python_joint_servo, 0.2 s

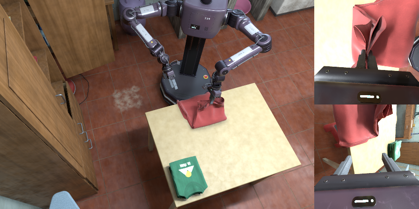R joints 99 60 -121 120 -16 -17 13, 528 -97 937, 57 52 -63, 57 31 76, 80. L joints 108 36 -120 98 -59 -7 88, 579 172 921, 37 1 -93, -83 -45 -33, 6. Torso joints 712. Base. Camera 1495 -67 2505, -46 -7 -89, -20 98 3
right.servo_j([1.734, 1.044, -2.120, 2.103, -0.283, -0.297, 0.222])
right.gripper.move(0.080)
left.servo_j([1.892, 0.627, -2.090, 1.714, -1.038, -0.126, 1.532])
left.gripper.move(0.006)
torso.move(0.712)
base.move(0.000, 0.000, 0.000)

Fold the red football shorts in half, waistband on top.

right.servo_j([1.732, 1.033, -2.118, 2.092, -0.284, -0.294, 0.226])
left.servo_j([1.887, 0.625, -2.092, 1.702, -1.034, -0.122, 1.525])
left.gripper.move(0.004)
base.move(-0.032, -0.017, 0.000)
